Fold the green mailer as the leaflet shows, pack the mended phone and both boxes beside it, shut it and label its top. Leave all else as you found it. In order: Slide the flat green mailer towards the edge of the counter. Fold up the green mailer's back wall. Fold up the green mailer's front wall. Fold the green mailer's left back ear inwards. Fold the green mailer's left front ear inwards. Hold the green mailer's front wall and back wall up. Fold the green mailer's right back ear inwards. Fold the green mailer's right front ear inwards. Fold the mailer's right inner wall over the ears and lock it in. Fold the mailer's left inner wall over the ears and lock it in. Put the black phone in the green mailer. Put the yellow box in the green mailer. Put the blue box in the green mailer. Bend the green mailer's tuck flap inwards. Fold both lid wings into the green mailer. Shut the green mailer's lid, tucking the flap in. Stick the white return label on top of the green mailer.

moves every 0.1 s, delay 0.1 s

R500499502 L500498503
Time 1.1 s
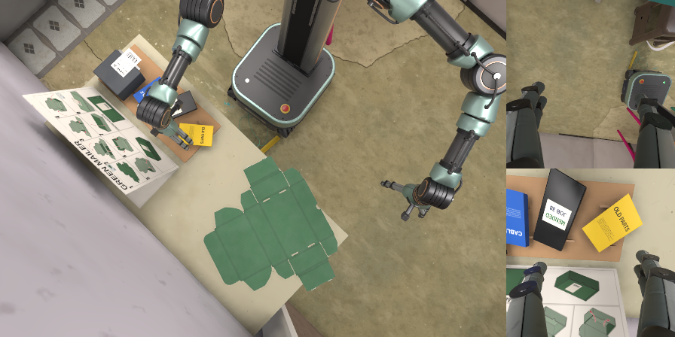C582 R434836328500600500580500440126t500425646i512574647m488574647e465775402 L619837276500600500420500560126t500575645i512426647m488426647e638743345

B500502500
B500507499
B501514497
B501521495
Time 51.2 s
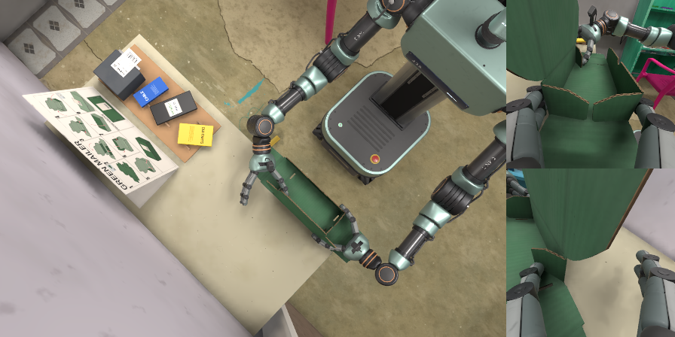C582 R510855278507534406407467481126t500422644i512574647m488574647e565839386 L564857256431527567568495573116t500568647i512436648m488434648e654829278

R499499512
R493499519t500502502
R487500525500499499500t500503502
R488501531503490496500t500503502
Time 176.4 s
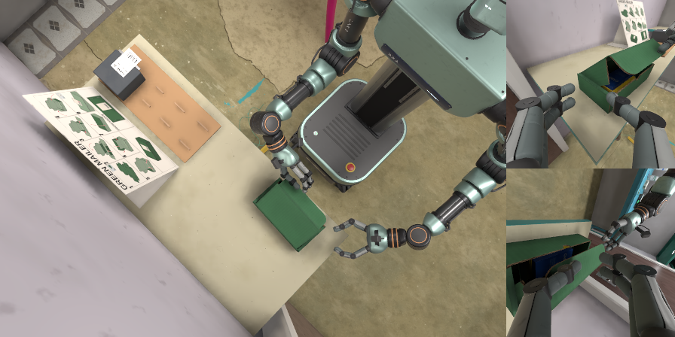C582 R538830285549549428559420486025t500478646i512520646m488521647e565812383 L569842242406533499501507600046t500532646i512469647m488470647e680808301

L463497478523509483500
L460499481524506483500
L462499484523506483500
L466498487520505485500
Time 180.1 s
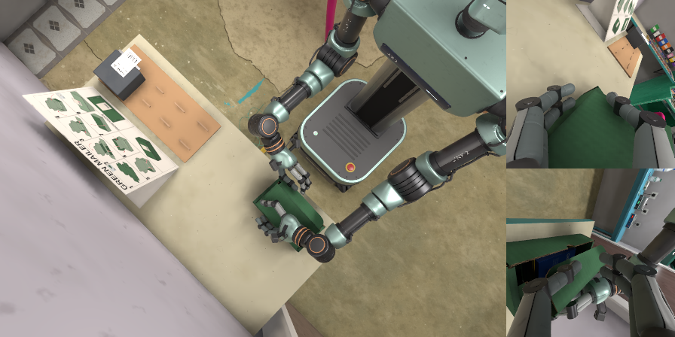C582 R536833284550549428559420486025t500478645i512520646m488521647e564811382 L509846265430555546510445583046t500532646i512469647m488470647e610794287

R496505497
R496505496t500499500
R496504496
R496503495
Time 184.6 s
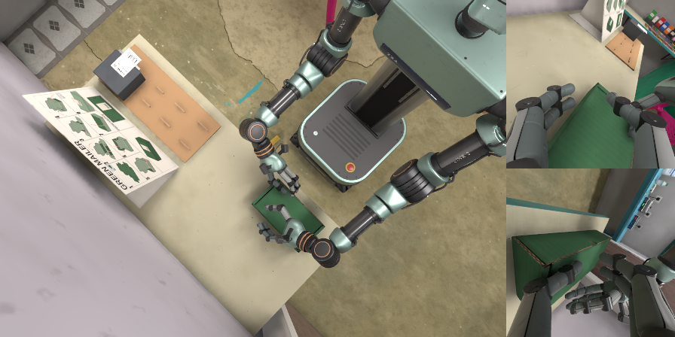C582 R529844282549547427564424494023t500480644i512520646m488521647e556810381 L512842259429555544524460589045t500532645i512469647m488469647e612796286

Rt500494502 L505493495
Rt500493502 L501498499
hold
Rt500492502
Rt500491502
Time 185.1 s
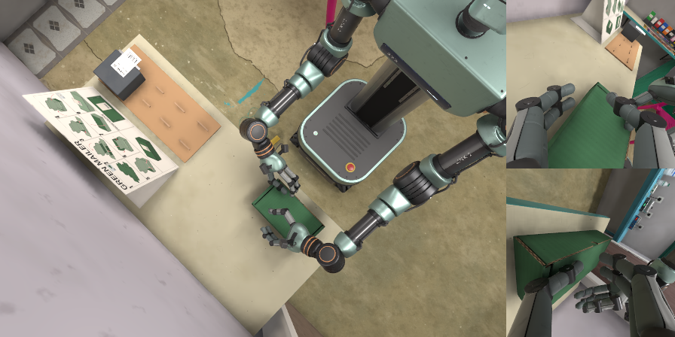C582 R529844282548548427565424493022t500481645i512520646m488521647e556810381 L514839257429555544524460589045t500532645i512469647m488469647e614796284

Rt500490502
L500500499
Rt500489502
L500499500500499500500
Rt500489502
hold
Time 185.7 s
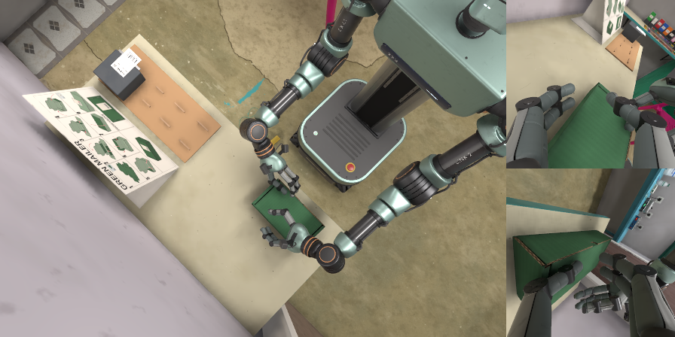C582 R529844282548548427565424493024t500479645i512520646m488521647e556810381 L514839257429555543523460589045t500532645i512469647m488469647e614796284

R501504502500500498500t500489502 Lt500496500i500504500m500504500
R502496504t500489503 L501499499498502500500t500493500i500507500m500507500
R503487506t500489503 L502497498495504501500t500497500i500503500m500503500
R503479508t500491502 L504495496492505501500t500498500i500502500m500503500
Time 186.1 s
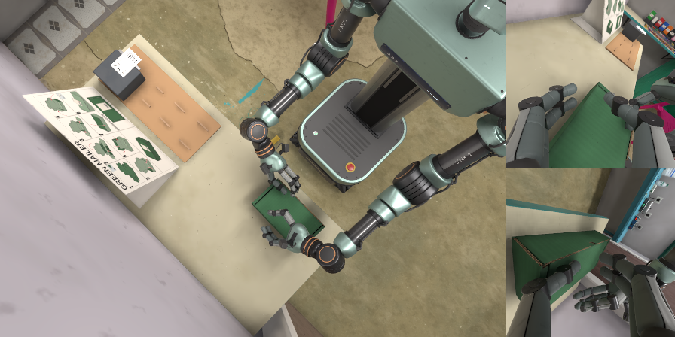C582 R529843282549548427564424493029t500474646i512520646m488521647e557811381 L514840257429556544525462589037t500527645i512474647m488473647e614796284

R501478510499501498500t500501499 L505493497490505502500t500495500i500505500m500505500
R491493516496506492500t500507498 L506493497489506502500t500495500
R479512524493511484500t500508498 L506493496489507502500m500504500
R468523531491516478500t500506499 L505493495488508502500t500497499m500503499
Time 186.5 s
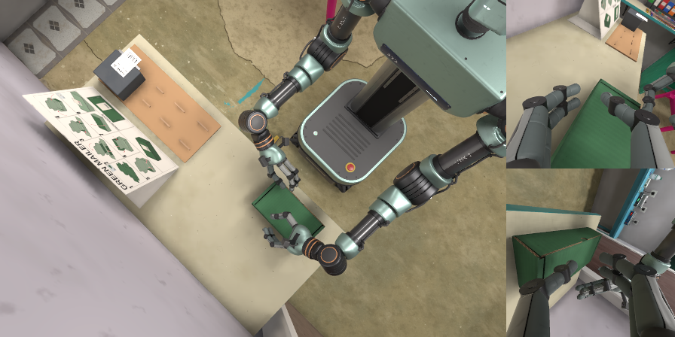C582 R527838287548542423558419492030t500473646i512520646m488521647e557812386 L516837255431560541533475591028t500523645i512478647m488478647e615797285

R461522536491519476500 L505494496488507502500t500501500i500500501m500501500
R452513545491522476500 L505494496489507502500t500497499i500502499m500502499
R445502553492525475500 L506494496490506502500t500497499i500503499m500503499
R446495552493524478500 L505494497491505502500
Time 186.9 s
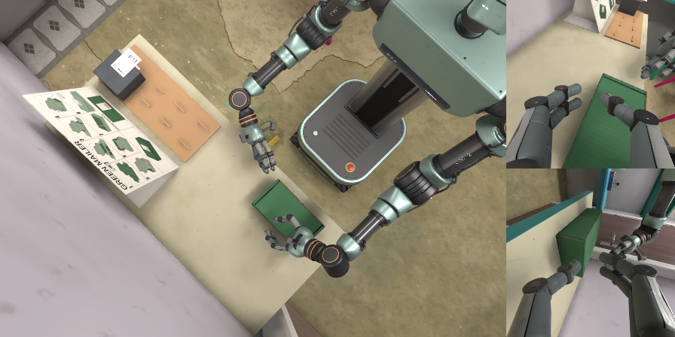C582 R509845303534517407525403491026t500477646i512520646m488521647e549811403 L518835252434565538543491590024t500521645i512479646m488480646e615797285

R454493545494520481500 L504496498493504501500t500498500m500502500
R473495525496512489500 L502497499496503501500t500502501i500499500m500498501
R491498508
Li500498501
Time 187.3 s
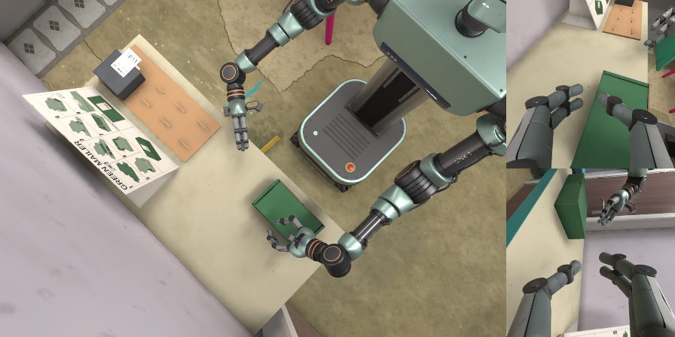C582 R492843318514506401501400495026t500478646i512520646m488521647e544808417 L519834252435567535548500588022t500520645i512481646m488481646e615797285

hold
R502498500500500500500
hold
L502499501
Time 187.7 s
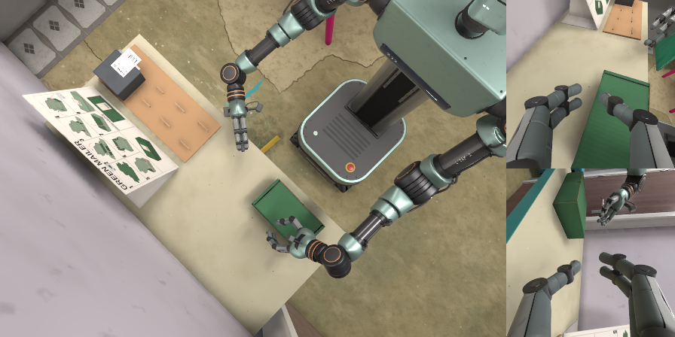C582 R492843318513505401501400495026t500478646i512520646m488521647e544808417 L519834251435567536548500588025t500521645i512479647m488480646e615797285

L502499501
hold
hold
B501498498
B506491491
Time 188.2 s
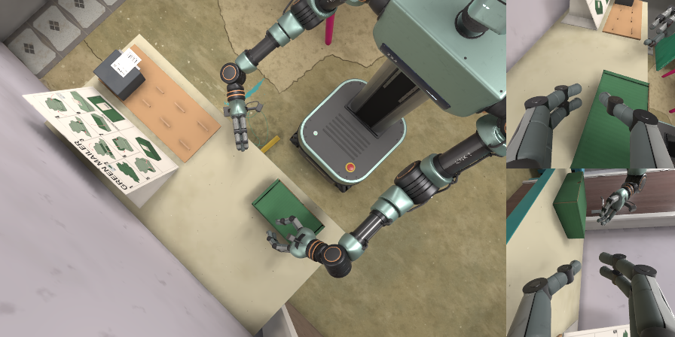C582 R492843318513505401501400495026t500478646i512520646m488521647e544808417 L519834251435567536548500588025t500521645i512479647m488480646e616797285

B513482481
B520472472
B527463463
B532455455
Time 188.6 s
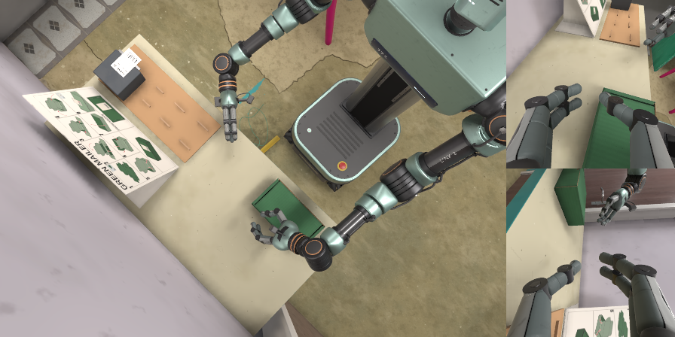C582 R476843330506506400501400494026t500478646i512520646m488521647e535808426 L498834262437566541554500584025t500521645i512479647m488480646e596797288

L498499503 B535450449
B537446444
B538445443
B538443442
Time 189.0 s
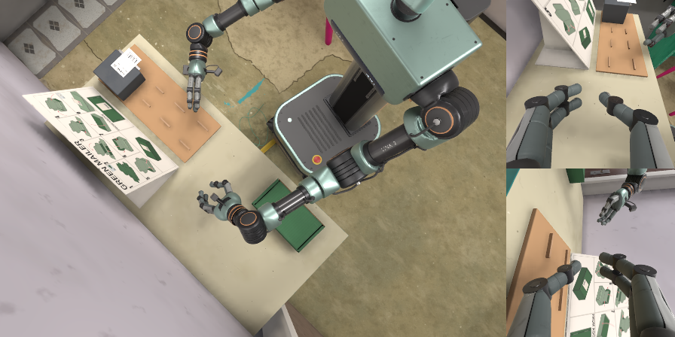C582 R449843355492506400499400494026t500478646i512520646m488521647e523808439 L461834285444567549565500576025t500521645i512479647m488480646e568797296

B536446445
B535448447
B532455453
B527461460
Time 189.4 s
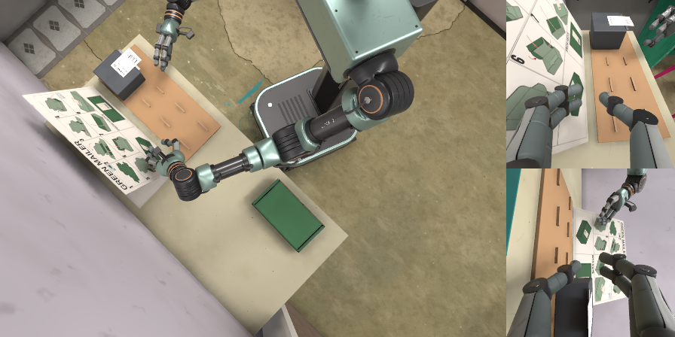C582 R422843390477505403498400495026t500478646i512520646m488521647e509808461 L423834319452567557576500565025t500521645i512479647m488480646e530798312

B522469467
B516478477
B509488487
hold
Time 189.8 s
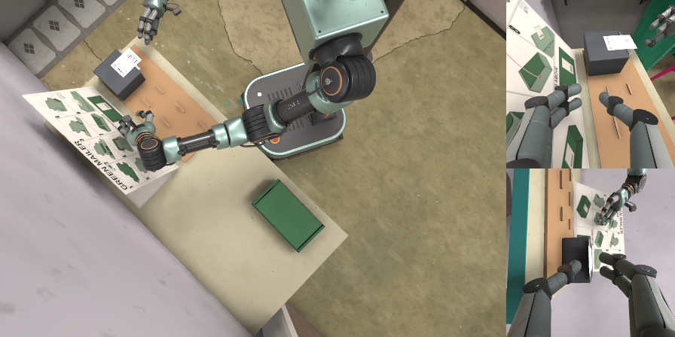C582 R410843411468505405498400495026t500478646i512520646m488521647e502808475 L405834339457567561582500558025t500521645i512479647m488480646e508798325

hold
hold
hold
hold
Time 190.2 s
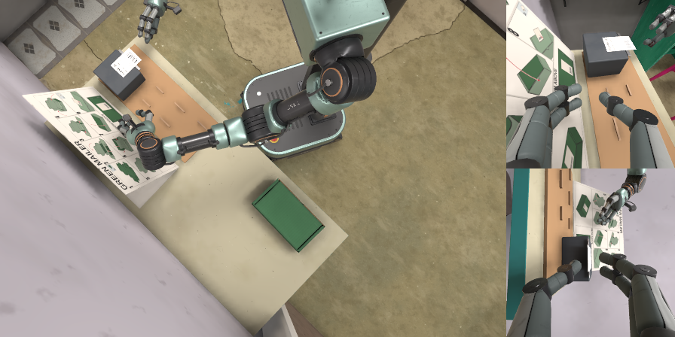C582 R411843410468506405498400495026t500478646i512520646m488521647e501808476 L405834339457567561582500558025t500521645i512479647m488480646e507798326

hold
hold
hold
hold
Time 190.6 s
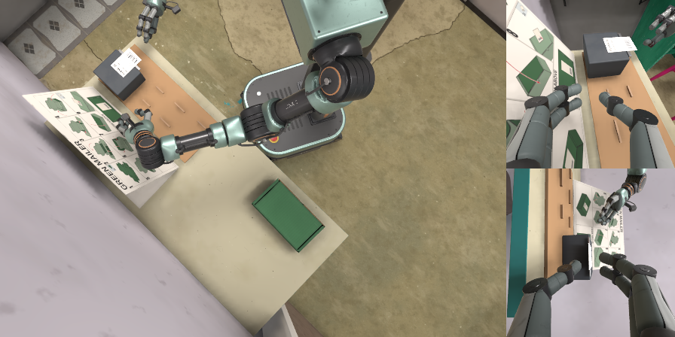C582 R410843411468505405498400495026t500478646i512520646m488521647e501808476 L404834339457567561582500557025t500521645i512479647m488480646e506797326

L502499499
R500499499t500503500i500498500m500497500 L501499500
R495501492t500503499i500499500m500498500
R490503483t500502500i500498500m500498500
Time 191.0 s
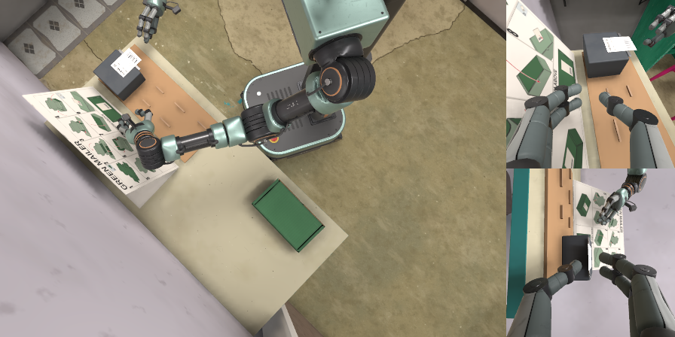C582 R410843410468506405498400495024t500479646i512520646m488520647e501808476 L405834339457567561582500557025t500521645i512479647m488480646e506797326

R486504475500499500500t500503500m500498500
R485503473t500501500m500499500
R487501476t500502500i500498500m500498500
R491500481t500499500i500500501m500501500
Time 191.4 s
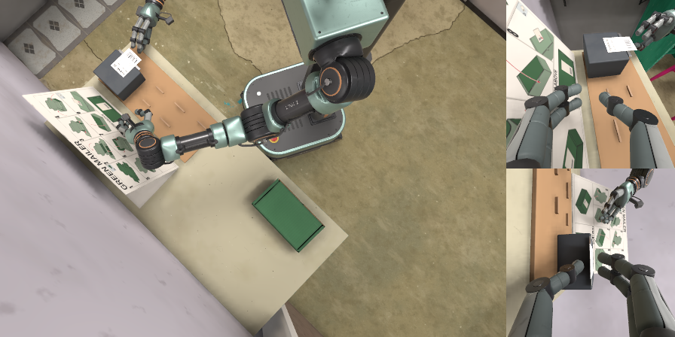C582 R403845399469505405498400495019t500481645i512518646m488518647e493809465 L404834339457567561582500558025t500521645i512479647m488480646e506797326

R494499486m500501500
R496499489t500499500m500501500
R498499493
hold
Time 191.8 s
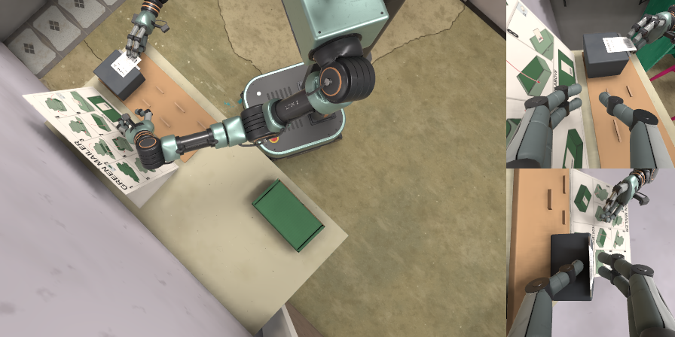C582 R401845395469505405498400495021t500481645i512518647m488518647e491809462 L405834339457567561582500557025t500521645i512479647m488480646e506798326

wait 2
Rt500502501i500498501m500498501
Ri500498500m500498500
Ri500498500m500498500
Rt500502500i500497499m500498500
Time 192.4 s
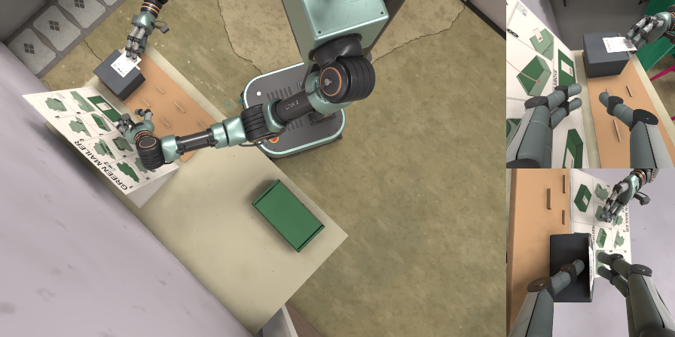C582 R400845394469505405498400495017t500482646i512517647m488517647e490809461 L405834339457567561582500557025t500521645i512479647m488480646e506797326

Rt500503500
Rt500503500i500497500
Rt500503500m500498500
Rt500504499i500498500m500498500
Rt500504499i500497499m500498500
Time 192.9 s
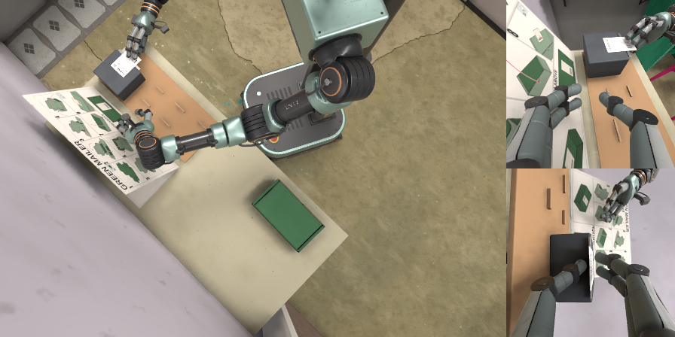C582 R400845394469505405498400495011t500486646i512514647m488515647e490809461 L405834339457567561582500557025t500521645i512479647m488480646e506797326

Rt500504499i500497499m500497500
Rt500503499i500497499
Rt500503499m500497499
Rt500503500i500498500m500497499
R501497500t500502500i500498500m500497499
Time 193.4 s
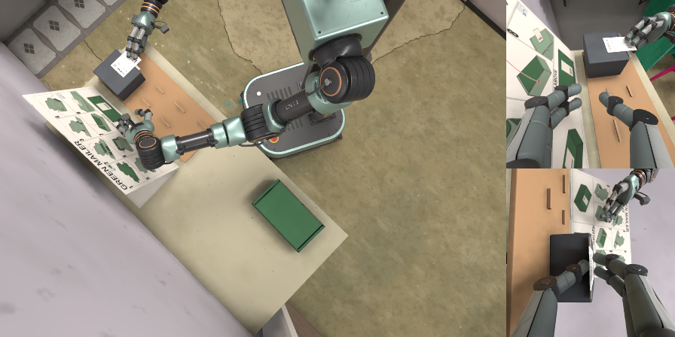C582 R400845394469505405498400495004t500490645i512511646m488512647e490809461 L405834339457567561582500557025t500521645i512479647m488480646e506797326

R502495501i500498500
R502493502i500497500m500497500
R503491503i500497499
R506485509t500502499i500496498m500497499
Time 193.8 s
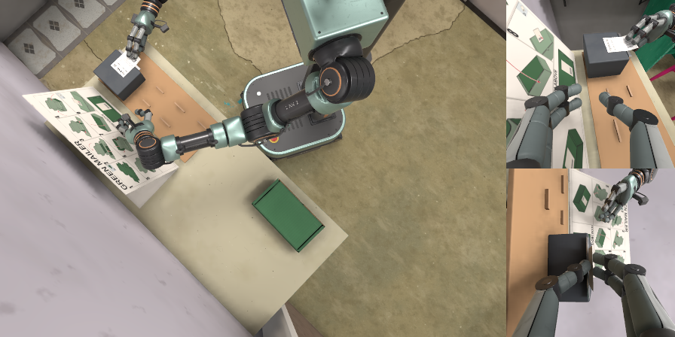C582 R401844395469506405498400495000t500492645i512509647m488509646e491809462 L404834339457567561582500557025t500521645i512479647m488480646e506797326

R510479517
R514475526i500496499
R515476529i500499500
R511485519
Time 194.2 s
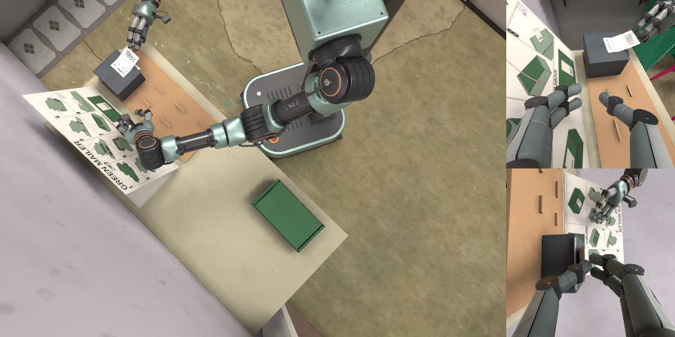C582 R405835403469506405498400494000t500493644i512505645m488506645e499808475 L405834339457567561582500557025t500521645i512479647m488480646e506797326

Rt500499500i500501500
hold
R500499498
R501500499t500493501i500507501m500507501
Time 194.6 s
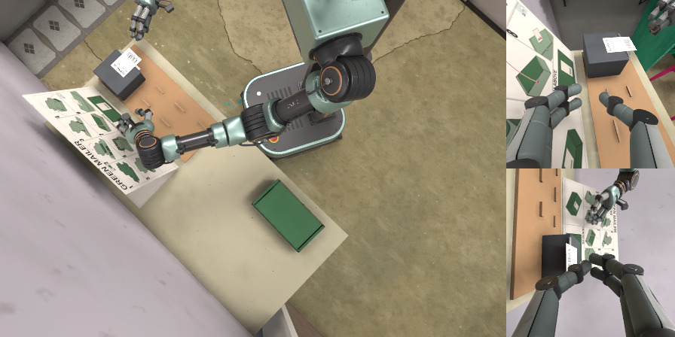C582 R406833406469506405498400495000t500493644i512506645m488506645e500807477 L405834339457567561582500557025t500521645i512479647m488480646e506797326

R500510497t500488501i500512501m500512501
R497521493i500511501
R495527489
R493527487t500498500
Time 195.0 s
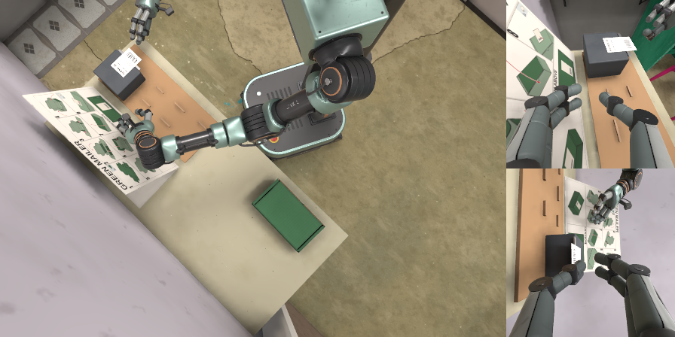C582 R406837405469505405498400495015t500483645i512515646m488515646e498808473 L405834339457567561582500557025t500521645i512479647m488480646e506797326

R492518484
R492506482
R493500482
R494499485
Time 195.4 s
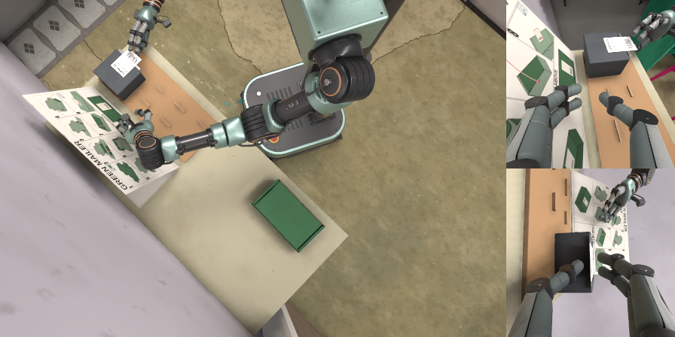C582 R402845398469505405498400495020t500481645i512518646m488518646e492809464 L404834339457567561582500558025t500521645i512479647m488480646e506797326

R497499491
hold
hold
R501499501
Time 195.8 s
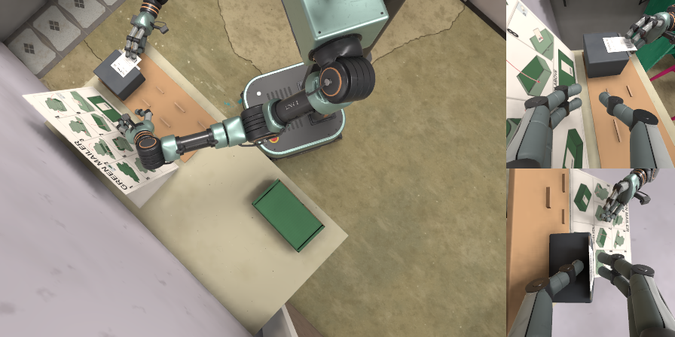C582 R400845394469505405498400495020t500481645i512518646m488518646e490808461 L405834339457567561582500557025t500521645i512479647m488480646e506798326

Rt500502501i500498501m500498501
Ri500498500m500498500
Ri500498500m500498500
Rt500503500i500498500m500498500
Rt500503500
Rt500503499i500498500m500498500
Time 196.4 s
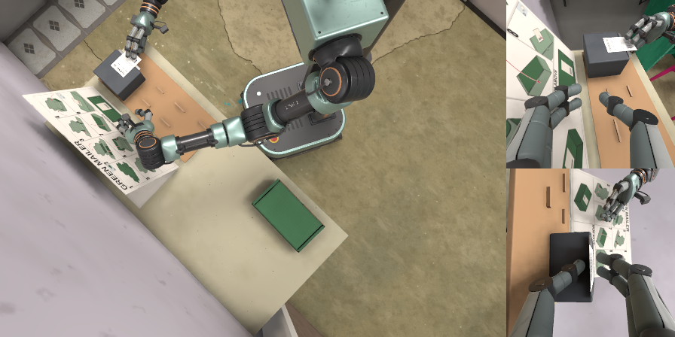C582 R400845394469505405498400495015t500484646i512516647m488516647e490808461 L405834339457567561582500557025t500521645i512479647m488480646e506797326

Rt500503499i500498500
Rt500503499i500498500m500498500
Rt500503500i500498500
Ri500498500m500498500
Rt500503500i500498500m500498500
Rt500503500i500497500m500498500
Rt500504499m500498500
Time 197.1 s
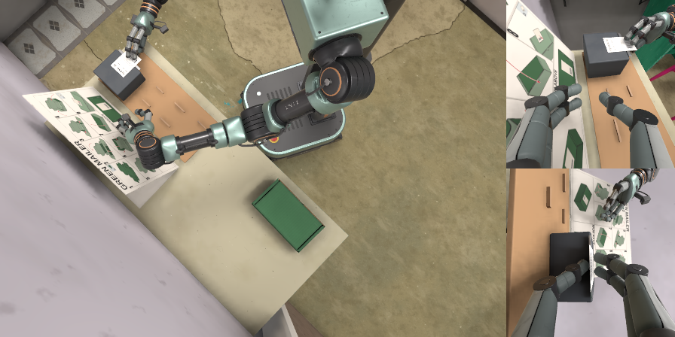C582 R400845394469505405498400495006t500490645i512512647m488513647e490808461 L405834339457567561582500557025t500521645i512479647m488480646e506797326

Ri500494499m500494499
hold
hold
R502499501i500497498m500497499
